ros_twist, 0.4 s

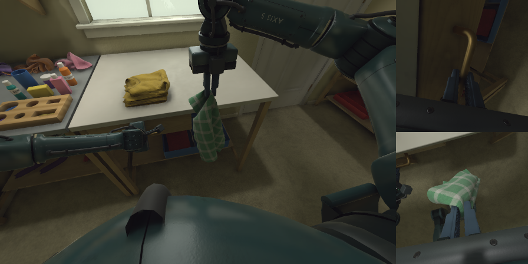R 471 -146 969, 0 0 -100, 0 -100 0, 9. L 582 106 716, 71 -1 -71, -71 1 -71, 12. Base. Head -14 48. Camera 105 -19 1225, 64 -16 -75, -24 -97 0

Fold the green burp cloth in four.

right_twist: {linear: {x: 0.000, y: 0.000, z: 0.000}, angular: {x: 0.00, y: 0.00, z: 0.00}}
right_gripper: {position: 0.006}
left_twist: {linear: {x: -0.038, y: 0.000, z: 0.003}, angular: {x: 0.00, y: 0.00, z: 0.00}}
left_gripper: {position: 0.000}
cmd_vel: {linear: {x: 0.000, y: 0.000}, angular: {z: 0.000}}
head: {pan: 0.00, tilt: 0.00}
